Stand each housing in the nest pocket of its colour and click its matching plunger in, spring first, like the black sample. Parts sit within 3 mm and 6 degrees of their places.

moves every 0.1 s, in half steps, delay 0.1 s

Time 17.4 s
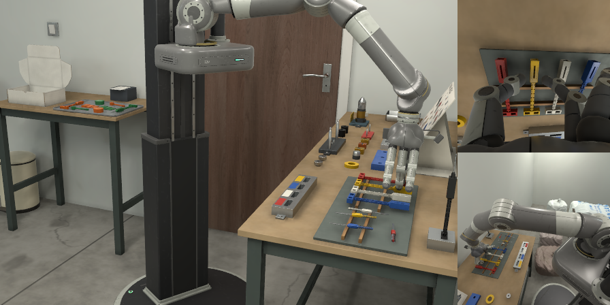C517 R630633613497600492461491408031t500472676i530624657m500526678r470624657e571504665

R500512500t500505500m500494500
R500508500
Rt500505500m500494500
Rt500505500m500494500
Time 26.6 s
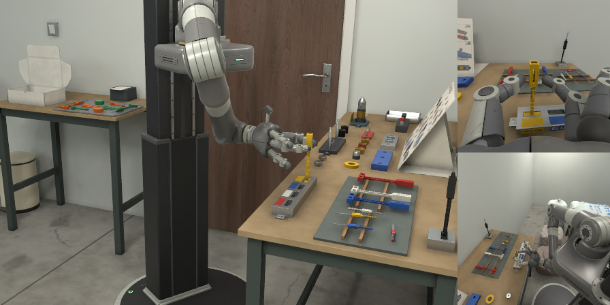C517 R562610631588504452452502412032t500472676i530623658m500526678r470625657e485542592

R545478479510496519500e550404488
R555472475512494524500e553374491
R564468469512492529500
R561468466512492530500i500503497e530348510
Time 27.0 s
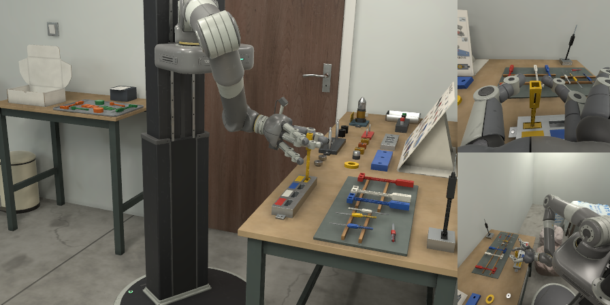C517 R574605626588521457456501410032t500472676i530623659m500526678r470625657e498514590

R555474466512494530500
R546480467512494529500
R543482468511494526500
R539486468509496525500
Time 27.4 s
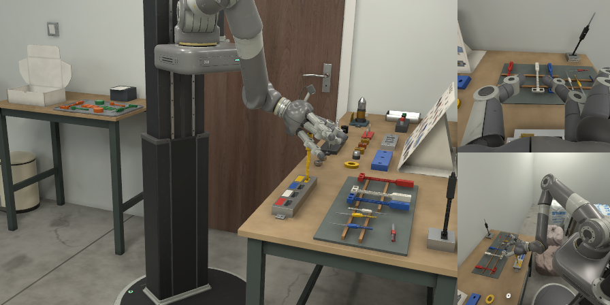C517 R585601619583543464461500408032t500472676i530622659m500526678r470625657e505484598

R537490467510496523500
R534494464510496523500
R534496464509496525500
R532500463509498527500
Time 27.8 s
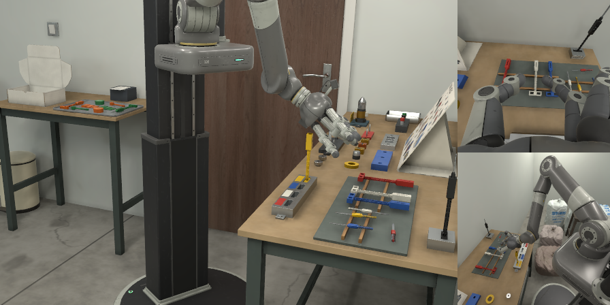C517 R593599612576557470463500407032t500472676i530622659m500526678r470625657e508470606

R532504463509498527500
R533508461509498527500
R532512457508498529500
R534516458510500530500
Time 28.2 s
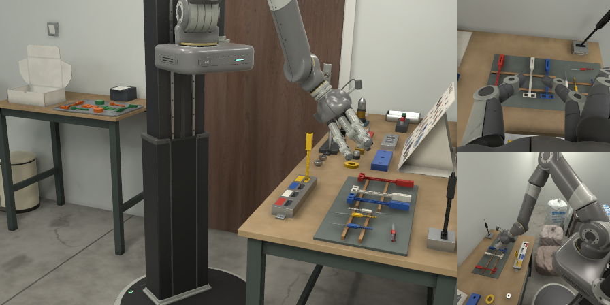C517 R600601603562575476465499406032t500472676i530622659m500526678r470625657e517459617

R533520459510502530500
R533526459509502532500
R533532459508502533500
R533536461506502533500
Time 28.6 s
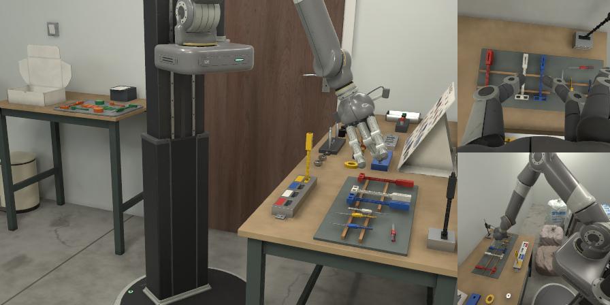C517 R608606593544588482465498406032t500472676i530622659m500526678r470625657e533462628

R529540464506504533500
R526544467506504533500e582570542
R524548471506504533500e571584528
R518548477507506531500e559590524
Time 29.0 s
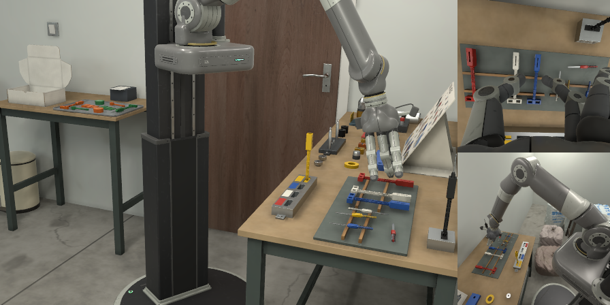C517 R613614586524596486464496407032t500472676i530622659m500526678r470625657e547472635

R514544486505506526500
R512534492503504520500
R507526494502502516500
R504520495502502512500
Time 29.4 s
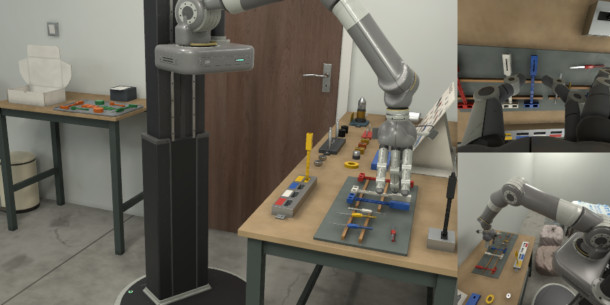C517 R617624583502600491462492408032t500472676i530622659m500526678r470625657e559493639

R501514496501502507500
R500508500
R500504500501500503500
hold
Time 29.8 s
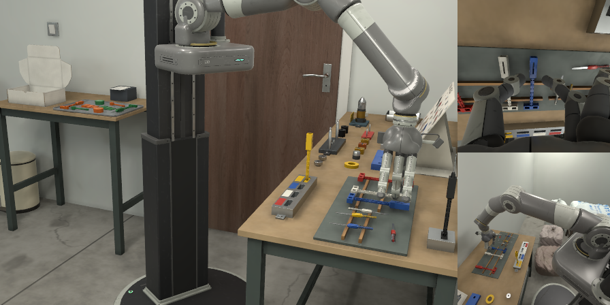C517 R617627582497600492461491408032t500472676i530622659m500526678r470625657e560498639

hold
hold
hold
R498512499499500497500
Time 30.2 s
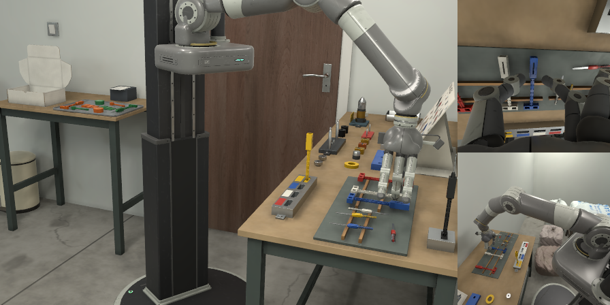C517 R617627582496600492461491408032t500472676i530622659m500526678r470625657e560499639

R499526497t500501500i500502498
R499532497t500504499i500501499m500494499r500498501
R501530498t500502500i500502498m500498500r500500499
R500524500t500505498i500502498m500493498r500499501
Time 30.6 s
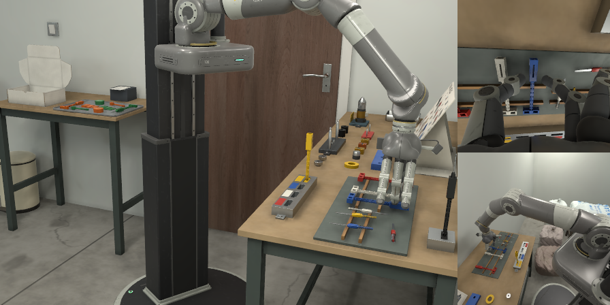C517 R617632582497600492461491408030t500472676i530622660m500526678r470624658e560502638

R500518500t500503500i500503497m500498500r500502499
R500510500t500504500m500496500
R498506499t500503501i500504496m500498501
Rt500504501m500497501
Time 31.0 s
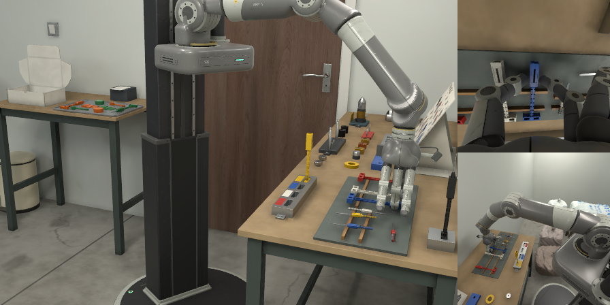C517 R617636582497600492461491408020t500477675i530620661m500520677r470625657e561505638

Rt500504500m500496500
Rt500505500m500495500
Rt500505500m500495500
R500494500t500506498i500504497m500491497r500499501
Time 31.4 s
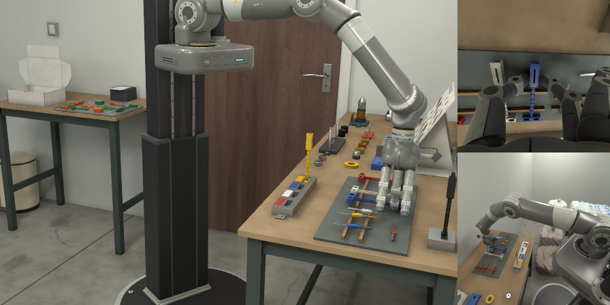C517 R617636582497600492461491408014t500480676i530620661m500518678r470625657e561505638

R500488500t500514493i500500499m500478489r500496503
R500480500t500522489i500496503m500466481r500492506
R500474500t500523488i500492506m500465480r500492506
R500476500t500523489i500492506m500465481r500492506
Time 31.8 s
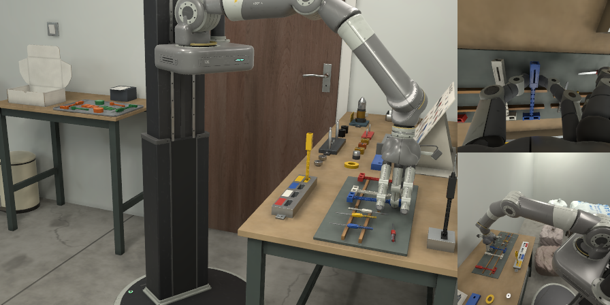C517 R617633582497600492461491408010t500482675i530619662m500516677r470618662e560502638

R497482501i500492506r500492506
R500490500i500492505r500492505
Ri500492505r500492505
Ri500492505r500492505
